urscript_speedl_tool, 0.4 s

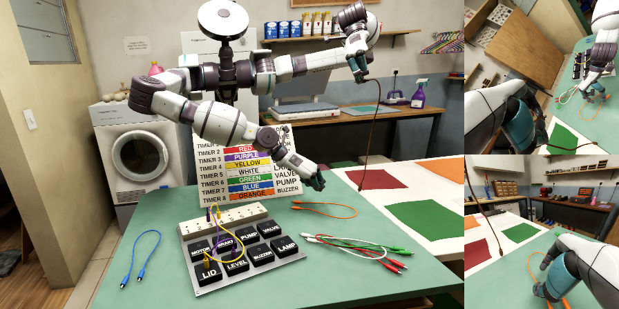R 270 452 832, 41 86 29, 57 1 -82, 17, tips 22 32 153, 23 84 154, 8 55 93. L 431 101 885, 27 95 -13, 40 1 92, 0, tips 24 -43 133, 27 -70 136, 9 -56 79. Base. Camera 536, -2 35 94, 100 7 0

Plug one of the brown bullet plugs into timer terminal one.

speedl(in_tool([0.000, 0.000, 0.000, 0.00, 0.00, 0.00]), a=5) # right
rq_move(218) # right
set_thumb([0.000, 0.000, 0.000]) # right
set_index([0.000, 0.000, 0.000]) # right
set_middle([0.000, 0.000, 0.000]) # right
speedl(in_tool([0.001, -0.001, 0.000, 0.00, 0.00, 0.00]), a=5) # left
rq_move(254) # left
set_thumb([0.000, 0.000, 0.000]) # left
set_index([0.000, 0.000, 0.000]) # left
set_middle([0.000, 0.000, 0.000]) # left
set_base([0.000, 0.000, 0.000])
